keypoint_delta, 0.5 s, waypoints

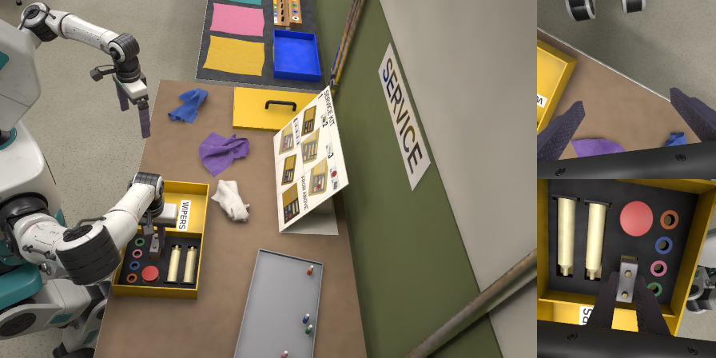R -181 1074 620, 0 100 0, -100 0 0, 23. L -292 948 973, 0 100 0, -62 0 79, 128. Base. Camera 1131, 10 77 63, 99 -13 0

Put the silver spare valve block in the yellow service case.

R499510499492499500508499500
